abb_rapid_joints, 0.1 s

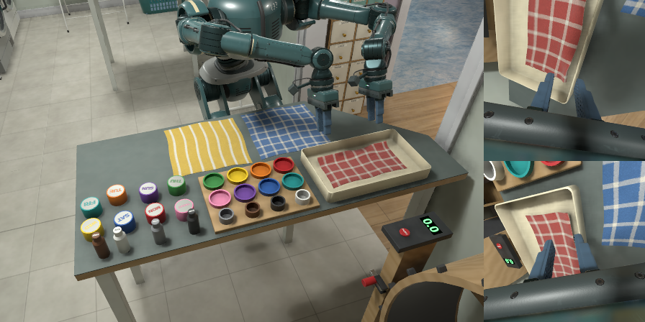R joints 108 9 -110 77 -91 73 -12, 575 -18 108, 37 -7 -92, -91 14 -38, 31. L joints 92 34 -87 84 76 -78 -48, 601 156 105, 37 -6 -93, -92 15 -37, 32. Torso joints 292. Base. Camera 1304 -638 822, -67 32 -67, 44 90 -2
T_ROB_R: MoveAbsJ [107.8,8.8,-109.9,77.2,-91.1,72.8,-12.2], vmax, fine, tool0;
T_ROB_R: g_MoveTo 30.8;
T_ROB_L: MoveAbsJ [91.7,34.0,-86.7,84.3,76.4,-77.9,-48.0], vmax, fine, tool0;
T_ROB_L: g_MoveTo 31.5;
Set_torso [291.6];
Set_base [0.0,0.0,0.0];

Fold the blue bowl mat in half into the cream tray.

T_ROB_R: MoveAbsJ [108.7,9.6,-108.5,77.5,-88.4,74.9,-13.6], vmax, fine, tool0;
T_ROB_R: g_MoveTo 33.8;
T_ROB_L: MoveAbsJ [92.9,33.7,-86.0,84.2,78.8,-81.1,-48.3], vmax, fine, tool0;
Set_base [-0.1,0.0,0.0];
